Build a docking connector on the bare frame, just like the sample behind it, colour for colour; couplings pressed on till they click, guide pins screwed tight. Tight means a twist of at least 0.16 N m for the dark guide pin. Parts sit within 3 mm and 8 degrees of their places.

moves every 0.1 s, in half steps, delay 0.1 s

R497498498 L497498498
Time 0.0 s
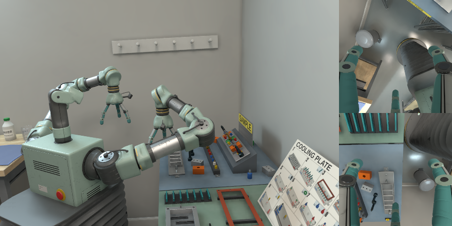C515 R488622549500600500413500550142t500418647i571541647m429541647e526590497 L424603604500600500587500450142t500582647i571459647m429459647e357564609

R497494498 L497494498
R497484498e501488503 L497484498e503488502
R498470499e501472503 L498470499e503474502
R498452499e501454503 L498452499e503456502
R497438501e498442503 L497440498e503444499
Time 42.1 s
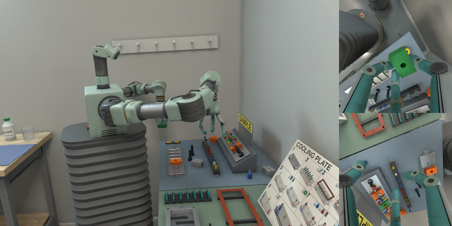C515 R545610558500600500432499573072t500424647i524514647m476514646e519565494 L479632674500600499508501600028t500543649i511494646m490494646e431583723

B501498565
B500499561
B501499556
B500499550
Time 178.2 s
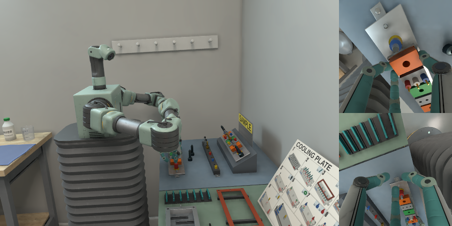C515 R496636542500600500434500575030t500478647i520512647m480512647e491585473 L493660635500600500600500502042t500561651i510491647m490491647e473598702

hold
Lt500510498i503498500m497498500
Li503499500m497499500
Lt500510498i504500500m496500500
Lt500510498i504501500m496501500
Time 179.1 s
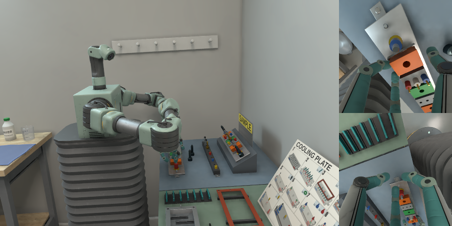C515 R496636542500600500434500575030t500478647i520512647m480512647e491585473 L493661635500600500600500502061t500580646i515490647m484490647e473598702

Lt500504499i502498500m498497500
Lt500504498i502497499m498496499
Lt500504498i502497499m497497500
Lt500498500i504498500m496498500
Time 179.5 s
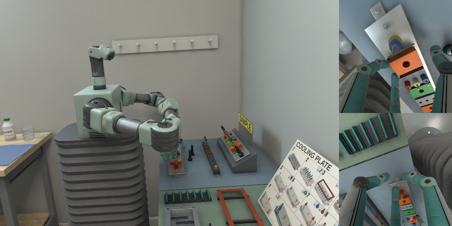C515 R496636542500600500434500575030t500478647i520512647m480512647e491585473 L493661635500600500600500502070t500586645i518488646m481487647e473598702

Lt500494502i505498501m496499501
Lt500493502i505499501m497500500
R496498495500502500500 L497496501t500491502m498500500
R490498474500510500500 L497480501t500492501
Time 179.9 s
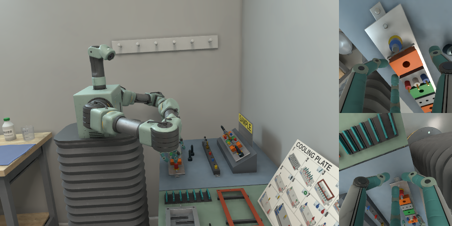C515 R496636542500600500434500575030t500478647i520512647m480512647e491585473 L493661635500600500600500502074t500582645i523486647m477486647e473598702

R480498445500522500500 L498462499m499500500
R471498405500538500500 L505438491500502500500
R459498374500550500500 L512426479500506500500
R452498349500560500500 L533428454500512500500
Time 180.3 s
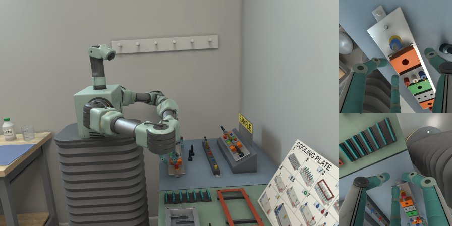C515 R494636536500600500440500580030t500478647i520512647m480512647e486585467 L493657635500600500600500502070t500574646i524486647m476486647e474596702

R447498337500564500500 L554442429500518500500
R446498334500566500500 L576462405500522500500
R446498334500566500500 L591478391500526500500
R446498334499566502500 L599490381500526500500
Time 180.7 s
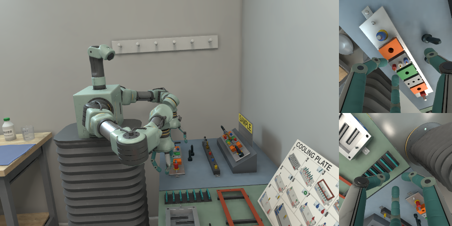C515 R487636513500600500469500595030t500478647i520512647m480512647e462584447 L500647626500600500600500494070t500574646i524486647m476486647e483591695

R445498336499566502500 L603496379501528498500
R446496339499566502500 L601498378501526498500
R448496344498562499500 L601498378501526498500
R455496364498550499500 L600498379499526497500
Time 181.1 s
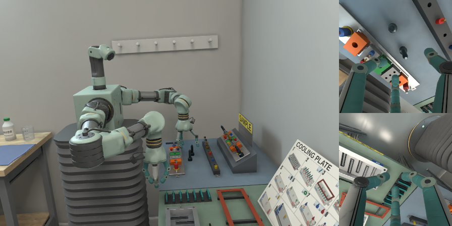C515 R479637487500600501504499600030t500478647i520512647m480512647e431578436 L516646608500600500598500480070t500574646i524486647m476486647e496588675

R463496390498536499500 L602502380498526499500
R475496431498522499500e439486502 L602508380498526499500
R486496464 L601516382498526499500
L596526386499526497500
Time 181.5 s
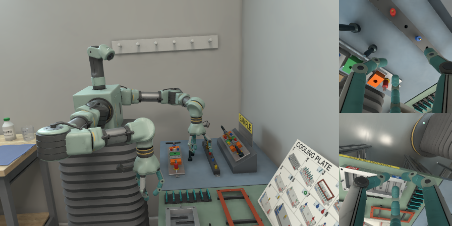C515 R473637468500600501527500596030t500478647i520512647m480512647e411571435 L532647589499600500594501467070t500574646i524486647m476486647e504586654

L589528394499524497500
L574528413499518497500
L555522435499512497500
L533514461
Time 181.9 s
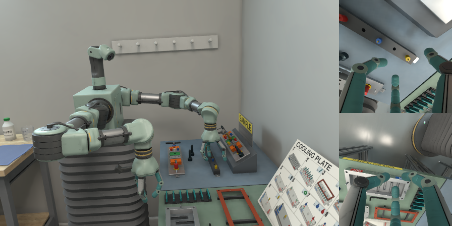C515 R473637466500600500529500596030t500478647i520512647m480512647e409572435 L547651572499600500589501455070t500574646i524486647m476486647e506586629

hold
hold
hold
hold
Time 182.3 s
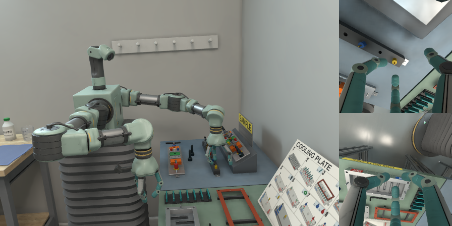C515 R473636466500600500529500596030t500478647i520512647m480512647e409572435 L551653566500600500588500452070t500574646i524486647m476486647e505587620

hold
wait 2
L495498504
L494496506
hold
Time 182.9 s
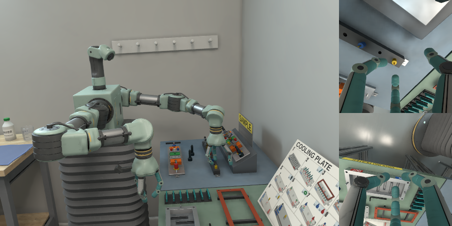C515 R473636466500600500529500596030t500478647i520512647m480512647e409572435 L551653567500600500588500452070t500574646i524486647m476486647e505587620

hold
hold
hold
Lt500478502i492505500m508505500
L498498503t500472503
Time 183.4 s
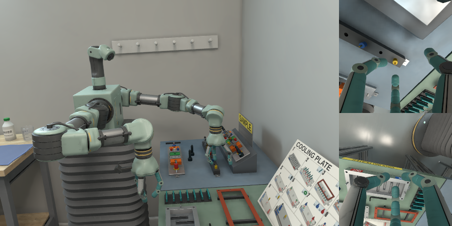C515 R473636466500600500529500596030t500478647i520512647m480512647e409572435 L551653567500600500588500452070t500574646i524486647m476486647e505587621

Lt500473501m506504500
Lt500478500
Lt500480499
Lt500482499
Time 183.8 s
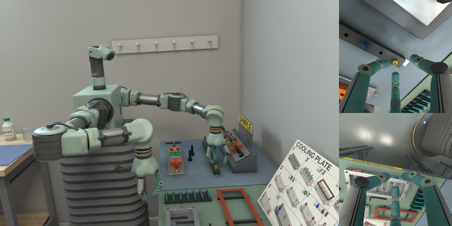C515 R473636466500600500529500596030t500478647i520512647m480512647e409572435 L551653567500600500588500452037t500541649i517490647m483490647e505587621

Lt500485498
hold
hold
hold
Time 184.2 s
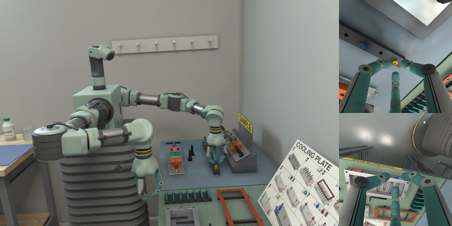C515 R473636466500600500529500596030t500478647i520512647m480512647e409572435 L551653567500600500588500452023t500521647i516491647m483490647e505587621

L495512502500502500500
L493526501
L493538501
L495538502
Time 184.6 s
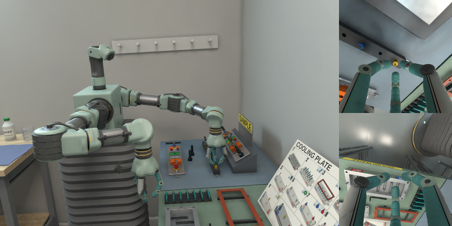C515 R473636466500600500529500596030t500478647i520512647m480512647e409572435 L551656567500600500588500452022t500519647i516491647m483490647e505588620

L496526503
hold
hold
hold
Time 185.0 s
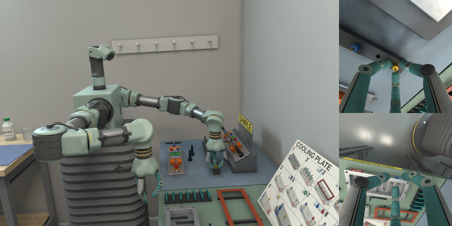C515 R473636466500600500529500596030t500478647i520512647m480512647e409572435 L551660567500600500587500452022t500519647i516491647m483490647e504591620

hold
Lt500494500i495503500m505503500
hold
L499496502t500494500i495503500m505503500
Lt500494500i495503500m505503500
Lt500494500i495503500m505503500
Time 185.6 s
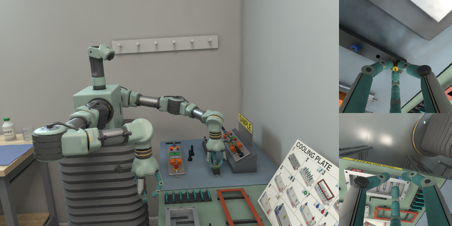C515 R473636466500600500529500596030t500478647i520512647m480512647e409572435 L551660567500600500587500452012t500514647i512493647m488493647e504591620

Lt500497498i495503497m504502497
L496498503t500494495i490506493m510506493
Lt500490493i486509490m514508490
Lt500489494i486508491
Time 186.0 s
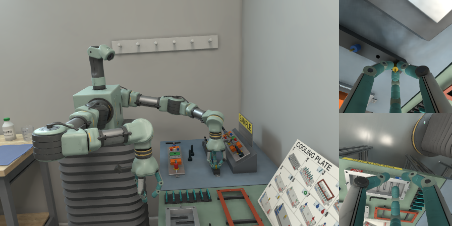C515 R473636466500600500529500596030t500478647i520512647m480512647e409572435 L551660567500600500588500452009t500512647i511494647m489494647e504591619

Lm513507492
L496486503
L496464503
L490444506500498500500
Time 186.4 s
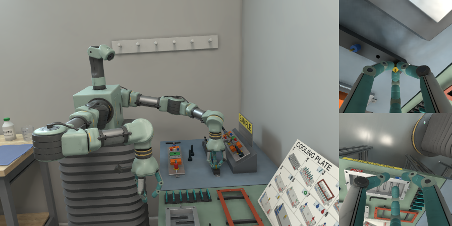C515 R473636466500600500529500596030t500478647i520512647m480512647e409572435 L551660567500600500587500452007t500512646i510494646m489494646e504591619

L476434514500494500500
L451434530500488500500
L422438548500478500500e511482595
L399444565500472500500e506488616
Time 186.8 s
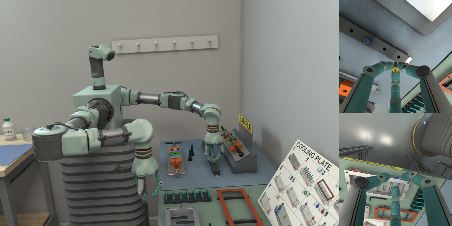C515 R473637466500600500529500596030t500478647i520512647m480512647e409572435 L547651569500600500589500455007t500512646i510494646m489494646e505586624

L382454576499468502500
L373464580499466502500
L367474581499464502500
L364484582501464503500
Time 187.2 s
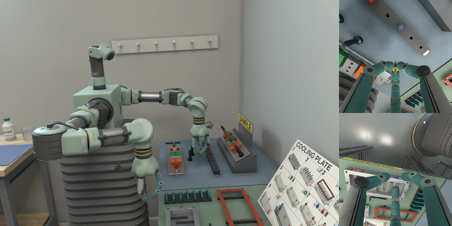C515 R473636466500600500529500596030t500478647i520512647m480512647e409571435 L530644580501600500595499470007t500512646i510494646m489494646e506585644

L364492582502464501500
L367502581501464503500
L371512579501466503500
L386526571501470503500e469550567
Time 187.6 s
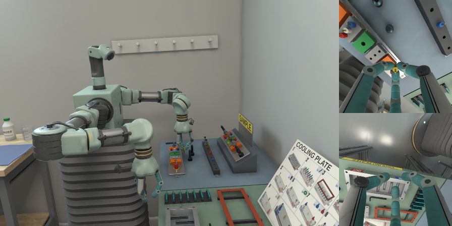C515 R473636466500600500529500596030t500478647i520512647m480512647e409571435 L510643592501600500599499489007t500512646i510494646m489494646e502587660

L411538556501478503500
L439540539502484501500
L466532520
L483520509
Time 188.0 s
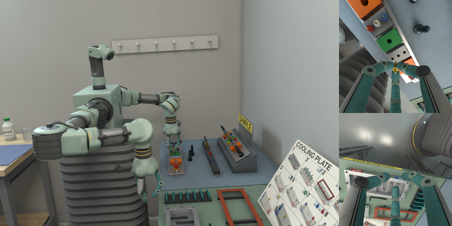C515 R473636466500600500529500596030t500478647i520512647m480512647e409571435 L496648600500600500600500501007t500512646i510494646m489494646e498594669

hold
L496502503499500502500
hold
hold
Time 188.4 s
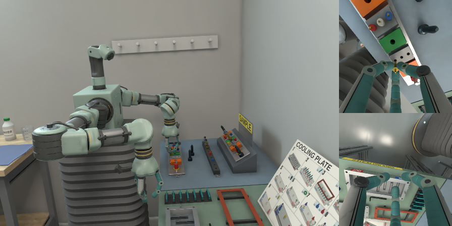C515 R473637466500600500529500596030t500478647i520512647m480512647e409571435 L495650601500600501600500502007t500512646i510494646m489494646e497597670

hold
hold
hold
L499498502
L500498500
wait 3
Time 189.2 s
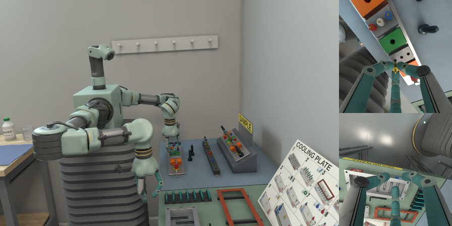C515 R473636466500600500529500596030t500478647i520512647m480512647e409571435 L495650600499600500600501502007t500512646i510494646m489494646e497597670

hold
L498500503
L498504503
L498508503
L498512503
L498512503
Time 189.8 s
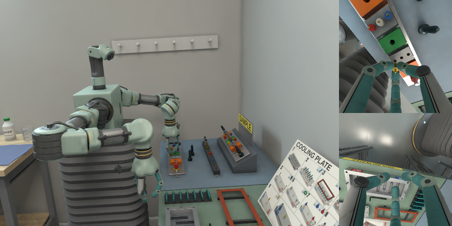C515 R473636466500600500529500596030t500478647i520512647m480512647e409571435 L495651601499600500600501502007t500512646i510494646m489494646e497597670

L496514503
L497512501
L497514501
L499514502
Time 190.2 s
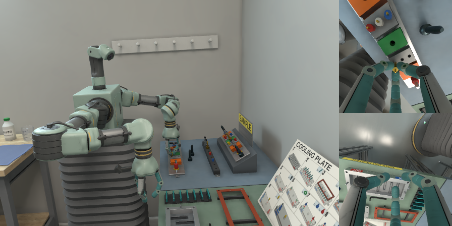C515 R473636466500600500529500596030t500478647i520512647m480512647e409571435 L495653601499600500600501502007t500512646i510494646m489494646e496599671

L499514502
L498514503
L498512503
L496508503
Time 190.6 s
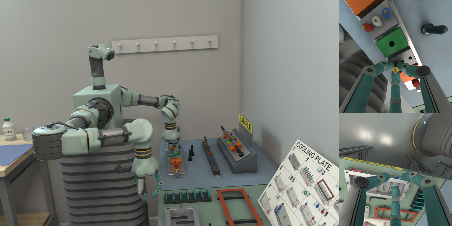C515 R473636466500600500529500596030t500478647i520512647m480512647e409571435 L495656601499600500600501502007t500512646i510494646m489494646e496600671

hold
L497500501
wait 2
Lt500495498i493504496m506504497
Lt500501500i499500500m501500500
Lt500502500i501499500m499499500
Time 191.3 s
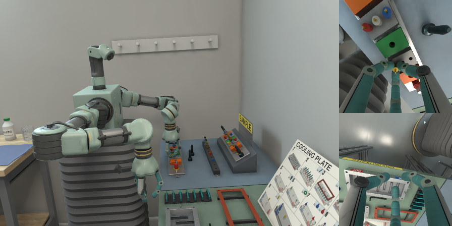C515 R473636466500600500529500596030t500478647i520512647m480512647e409571435 L495657601500600500600500502008t500512646i510494646m489494646e496601671

Lt500503500i502499500m498499500
Lt500503500i503498500m497498500
Lt500503500i503498500m497498500
Lt500503500i503498500m497498500
hold
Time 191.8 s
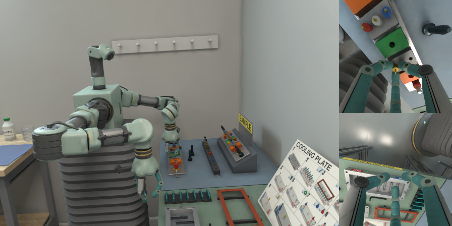C515 R473636466500600500529500596030t500478647i520512647m480512647e409571435 L495657601499600500600501502016t500516646i514492646m486492646e496601671

L499486502t500502500i502499500m498499500
L499466502
L507448499
L521446496m501500500
L550456489m501500500
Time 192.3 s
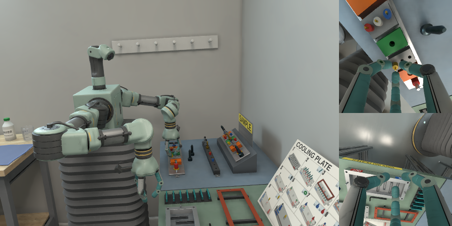C515 R473636466500600500529500596030t500478647i520512647m480512647e409571435 L496653601499600500600501502020t500518646i515491646m484491646e496599671

L586470482
L619482475
L643488470499500497500t500500501
L654494467
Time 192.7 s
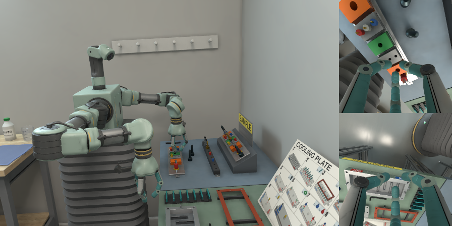C515 R473636466500600500529500596030t500478647i520512647m480512647e409571435 L506648598499600500600501502019t500518646i516491646m485491646e499593668

L661494467
L658500467m500500501
L653504469
L630516472
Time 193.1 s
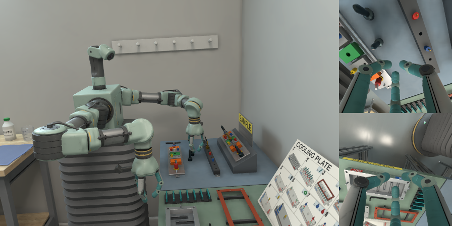C515 R473636466500600500529500596030t500478647i520512647m480512647e409571435 L531647593499600500600501502020t500518647i516491646m485491646e503589657

L599530480
L563542490
L532550495
L512548500
